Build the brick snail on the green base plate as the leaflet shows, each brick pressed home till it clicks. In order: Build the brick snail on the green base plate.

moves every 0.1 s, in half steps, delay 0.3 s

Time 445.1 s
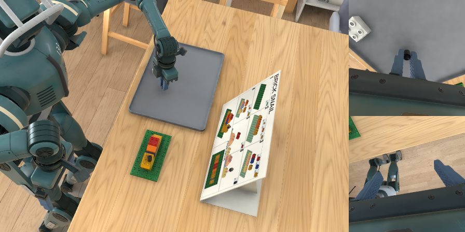C554 R450733361501600500472500404110e377696349 L515802504500600500549500413014e481739572

L487426427500526500500
L483446410500526500500
L481468400500524500500
L480484393498524501500
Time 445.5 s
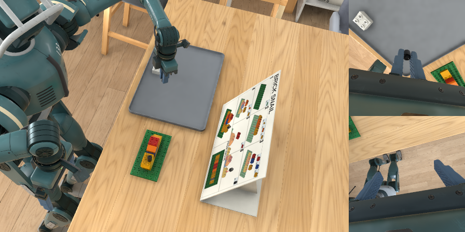C554 R450733361501600500472500404110e377696349 L513784496500600500537500407014e484731568

L478494392498526501500e536484406
L478498392500526500500e529484404
L477498390499526498500
L477498390497526499500
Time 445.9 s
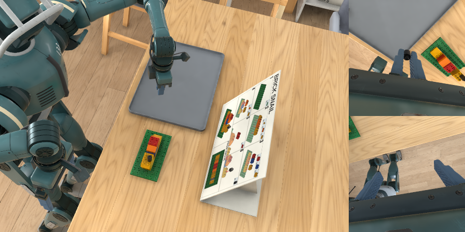C554 R450733361501600500472500404110e377696349 L509778472500600500517500401014e495726546

L478498392497526499500
L478498392499526498500
L478498392499524498500
L480498393500524500500
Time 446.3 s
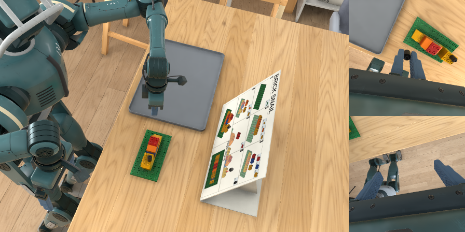C554 R450733361501600500472500404110e377696349 L504777449500600500498500400014e499724525

L481498400500524500500
L484510415499520498500
L489528440497514499500
L495538467497508499500
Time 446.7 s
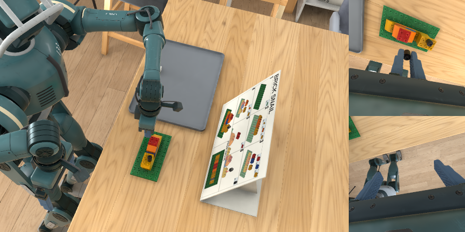C554 R450733361501600500472500404110e377696349 L500777427499600501480501402014e497725502

L498534487
L501522497500502500500
L500512500
hold
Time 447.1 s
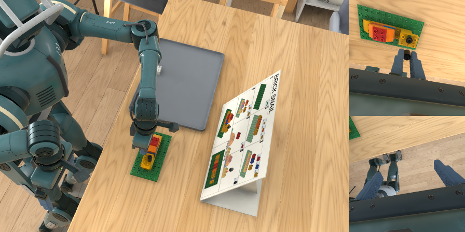C554 R450733361501600500472500404110e377696349 L498783418500600500474500404014e495729494

hold
hold
L502506499e499496498
L503514501
L503518501
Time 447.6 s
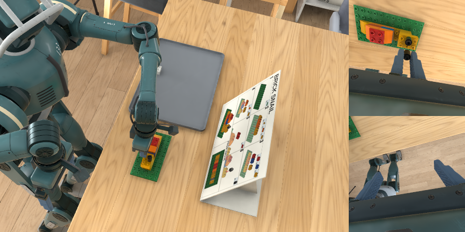C554 R450733361501600500472500404110e377696349 L498785418500600500473500404014e495730494

L502520499
L502518499
L502518499
L503514501
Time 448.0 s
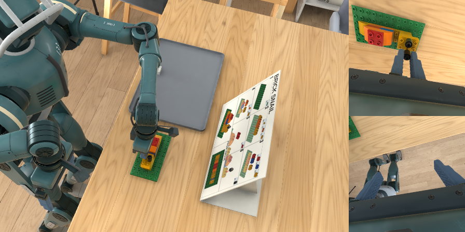C554 R450733361501600500472500404110e377696349 L499788418500600500473500404014e495730494

L503510501
L500506500
L500506500
L500506500
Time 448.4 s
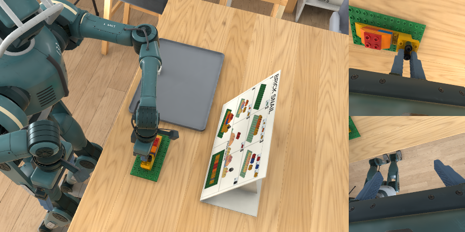C554 R450733361501600500472500404110e377696349 L499791418500600500473500404014e496732494

L500508500
L500510500
L500510500
L500508500
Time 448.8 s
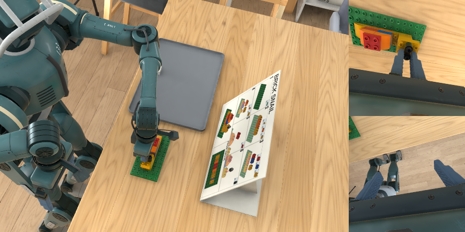C554 R450733361501600500472500404110e377696349 L499792418500600500473500404014e496732493

hold
L500504500
L500502500
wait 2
L500502500500500500540
L500502500500500500540
L500500500500500500540
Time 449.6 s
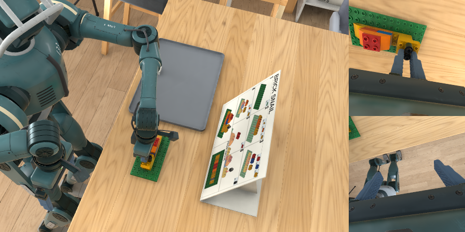C554 R450733361501600500472500404110e377696349 L499792418500600500473500404014e496733493

hold
hold
hold
hold
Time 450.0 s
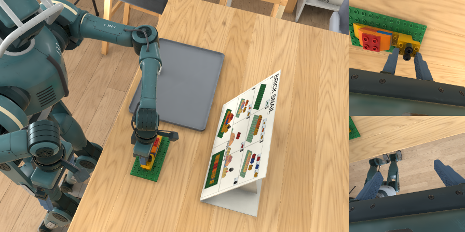C554 R450733361501600500472500404110e377696349 L499793418500600500473500404043e496733493

hold
L500494500
L500484500
L500466500
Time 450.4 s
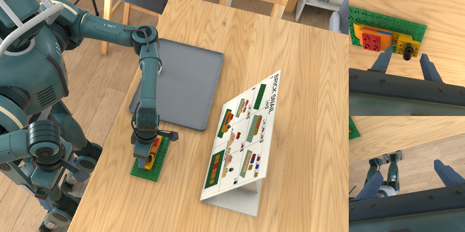C554 R450733361501600500472500404110e377696349 L499793418500600500473500404060e496733493

L500444500
L491424501
L477410506
L462410511
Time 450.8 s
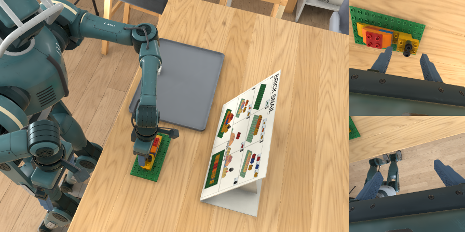C554 R450733361501600500472500404110e377696349 L499786418500600500473500404060e495729494

L448420515
L443440516
L448456515
L462470511
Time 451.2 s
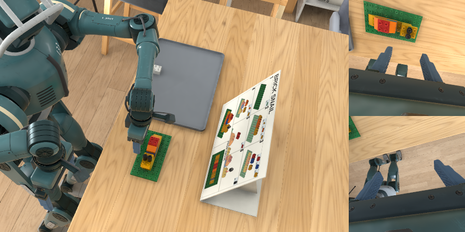C554 R450733361501600500472500404110e377696349 L492768420500600500473500404060e494720495

L474480508
L483490504
hold
hold
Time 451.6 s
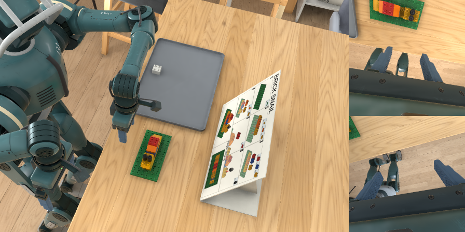C554 R450733361501600500472500404110e377696349 L483760422500600500473500404060e493715497

hold
hold
hold
hold
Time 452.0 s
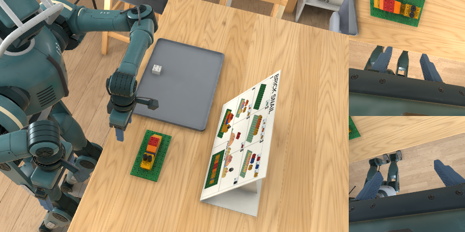C554 R450733361501600500472500404110e377696349 L482760423500600500473500404060e493715497

hold
hold
hold
hold
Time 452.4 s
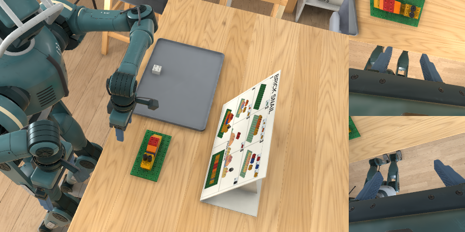C554 R450733361501600500472500404110e377696349 L482760423500600500473500404060e493715497

hold
hold
hold
hold
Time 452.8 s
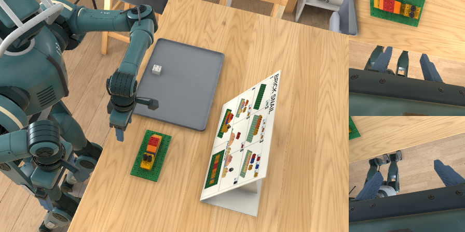C554 R450733361501600500472500404110e377696349 L482760423500600500473500404060e493715497

done
